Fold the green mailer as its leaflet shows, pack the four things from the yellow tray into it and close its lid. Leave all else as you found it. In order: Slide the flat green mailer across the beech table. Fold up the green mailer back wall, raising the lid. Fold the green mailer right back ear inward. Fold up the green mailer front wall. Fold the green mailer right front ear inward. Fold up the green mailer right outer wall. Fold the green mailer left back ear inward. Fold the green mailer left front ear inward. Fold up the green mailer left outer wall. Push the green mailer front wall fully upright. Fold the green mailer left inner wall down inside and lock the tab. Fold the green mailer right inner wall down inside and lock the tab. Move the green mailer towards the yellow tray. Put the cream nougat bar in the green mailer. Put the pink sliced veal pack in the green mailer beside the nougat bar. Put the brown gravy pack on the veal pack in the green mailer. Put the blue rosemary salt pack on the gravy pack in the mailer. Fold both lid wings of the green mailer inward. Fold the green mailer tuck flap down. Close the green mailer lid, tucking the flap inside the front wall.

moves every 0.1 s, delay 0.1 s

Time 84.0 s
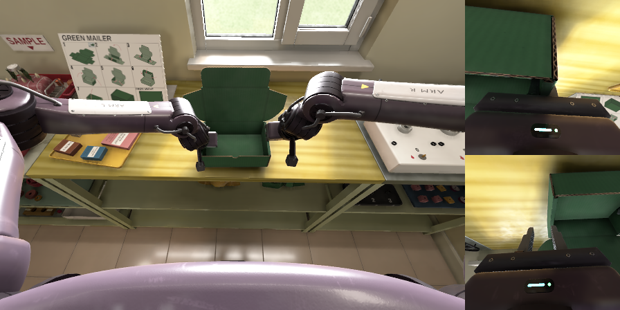C555 R537624354496585552400500492035e604544291 L472644366500582557400500500009e408554303 E500554

R533483470493491498500
R533483471493491498500
R533482470493491499500
R533481469493491499500
R533481470493491498500
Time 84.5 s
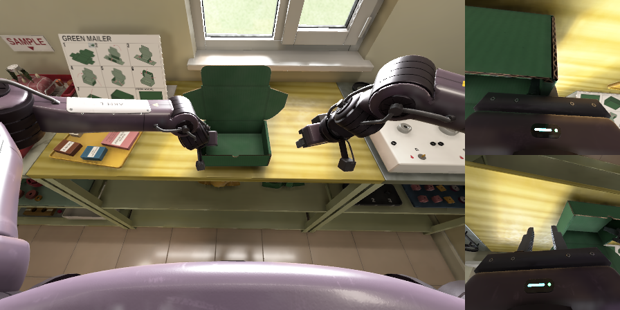C555 R555614338490591540403500475035e620543269 L472644366499582557400499500009e408553303 E500554

R530483472494492498500
R518490482496495499500
R505496493
hold
hold
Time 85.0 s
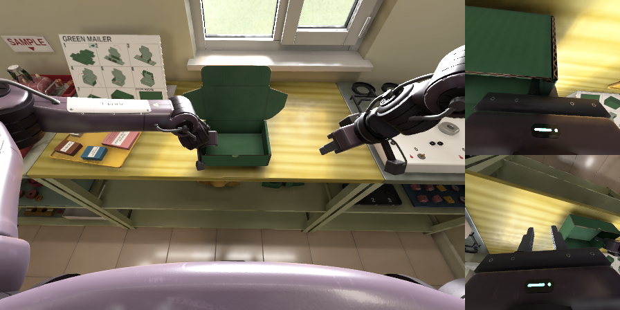C555 R565608329488594533406500466035e626546255 L471644366499582557400499500009e408553304 E500554

hold
hold
R500500498 L499499498
R501500499 L498499498
hold
